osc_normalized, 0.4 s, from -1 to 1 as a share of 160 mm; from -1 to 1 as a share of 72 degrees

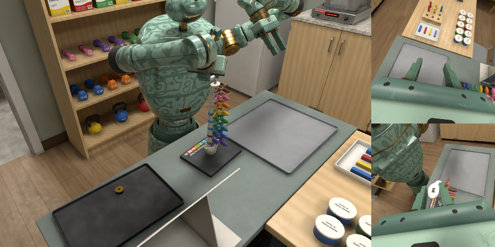R 519 -66 1121, -57 50 -65, 65 76 1, 30. L 467 242 1134, 63 28 -73, 41 -91 0, 53. Base. Camera 1227 -463 1503, -75 32 -58, 40 91 -1

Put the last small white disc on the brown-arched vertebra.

[-0.051, 0.123, -0.030, 0.002, 0.000, -0.001, 0.64, 0.000, 0.000, 0.000, 0.000, 0.000, 0.000, 0.04, 0.000, 0.000, 0.000]
